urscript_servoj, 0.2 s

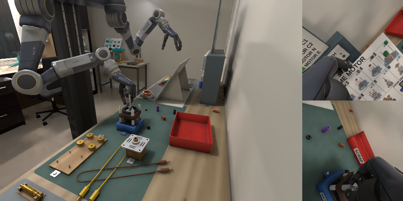R joints 50 22 -110 112 -12 -78 23, 379 -27 914, 20 -28 -94, 81 58 0, 1, tips 15 35 125, 16 58 126, 6 43 74, -10 40 66, -21 39 59. L joints 103 55 -51 115 72 -98 -8, 331 448 1133, 0 0 -100, -100 0 0, 96, tips 15 12 123, 21 -106 124, 4 -106 125, -13 -107 122, -28 -104 102. Torso joints 685. Base. Camera 855 -502 1202, -53 75 -39, 81 59 2
servoj([0.8785, 0.3902, -1.9180, 1.9472, -0.2077, -1.3634, 0.4063]) # right
rq_move(253) # right
set_thumb([0.015, 0.035, 0.125]) # right
set_index([0.016, 0.058, 0.126]) # right
set_middle([0.006, 0.043, 0.074]) # right
set_ring([-0.010, 0.040, 0.066]) # right
set_little([-0.021, 0.039, 0.059]) # right
servoj([1.8027, 0.9642, -0.8979, 2.0068, 1.2528, -1.7167, -0.1399]) # left
rq_move(0) # left
set_thumb([0.015, 0.012, 0.123]) # left
set_index([0.021, -0.106, 0.124]) # left
set_middle([0.004, -0.106, 0.125]) # left
set_ring([-0.013, -0.107, 0.122]) # left
set_little([-0.028, -0.104, 0.102]) # left
set_torso([0.685])
set_base([0.000, 0.000, 0.0000])

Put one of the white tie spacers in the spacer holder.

servoj([0.8758, 0.3891, -1.9137, 1.9483, -0.2070, -1.3656, 0.4038]) # right
rq_move(255) # right
set_thumb([0.017, 0.047, 0.121]) # right
set_index([0.018, 0.047, 0.122]) # right
set_middle([0.007, 0.043, 0.072]) # right
set_ring([-0.010, 0.040, 0.063]) # right
set_little([-0.021, 0.039, 0.057]) # right
set_base([0.000, 0.000, -0.0002])
